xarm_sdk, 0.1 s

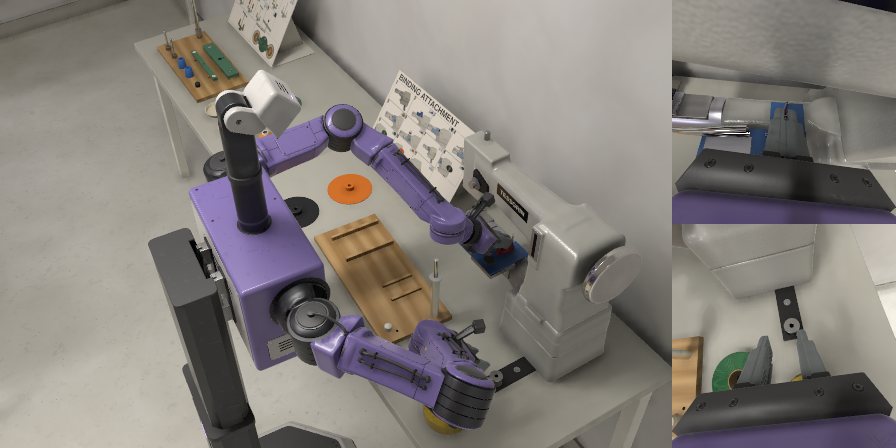R 455 -224 117, 64 3 -77, 4 -100 0, 34. L 650 -26 235, 79 -3 -62, -3 -100 0, 3. Base. Camera -204 -1096 1627, 26 67 -70, 91 -42 -6
right.set_servo_cartesian([455.4, -224.1, 116.6, -179.8, -40.0, 2.4])
right.set_gripper_position(312)
left.set_servo_cartesian([650.2, -25.6, 235.5, -179.8, -52.0, -2.1])
left.set_gripper_position(27)
base.move(0.0, 0.0, 0.0)

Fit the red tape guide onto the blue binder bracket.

right.set_servo_cartesian([455.0, -224.0, 117.1, -179.8, -40.0, 2.4])
left.set_servo_cartesian([636.8, -21.6, 261.1, -179.8, -52.0, -3.1])
left.set_gripper_position(0)
